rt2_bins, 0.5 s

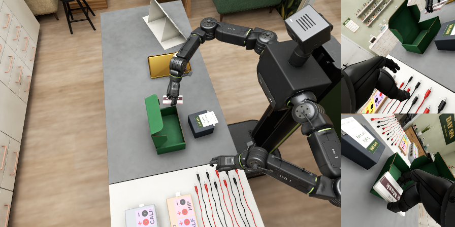R 572 -131 135, 24 -6 -97, 23 97 0, 50, tips 13 9 105, 20 71 105, 5 71 105, -9 35 47, -18 35 43. L 441 292 171, 8 -3 -100, -94 34 -9, 60, tips 12 -3 104, 20 -76 105, 5 -75 105, -8 -34 56, -18 -33 50. Base. Camera 679 547 1156, -6 -50 -86, -98 20 -4

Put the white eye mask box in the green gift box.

0 164 211 110 128 128 161 145 128 128 128 128 128 128 128 128 128 128 128 128 128 128 128 128 129 128 128 128 128 65 128 128 128 128 128 128 128 128 128 128 128 128 128 128 128 128 128 128
